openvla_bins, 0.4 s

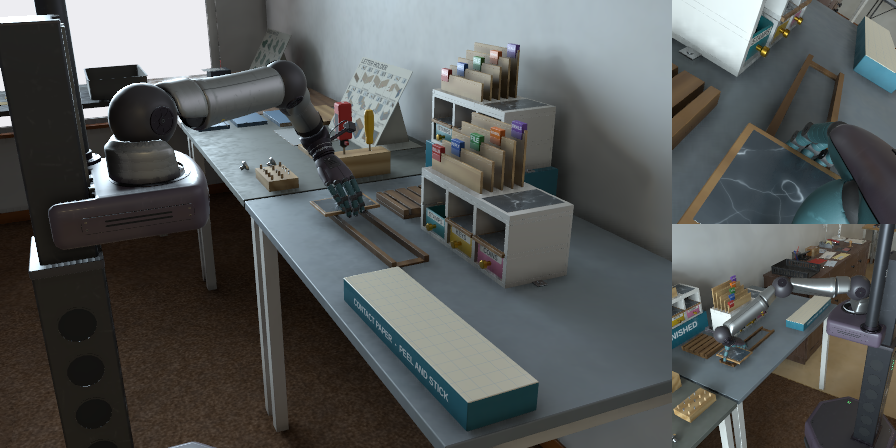R 35 -50 1771, 23 89 39, 41 27 -87, 96, tips 18 -17 121, 22 107 122, 3 104 123, -14 104 120, -29 113 96. Base. Camera 630, -3 -93 -36

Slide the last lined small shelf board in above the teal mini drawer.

154 136 83 129 127 129 246 128 128 128 128 128 128 128 128 128 128 128 128 128 128 128 128 128 128
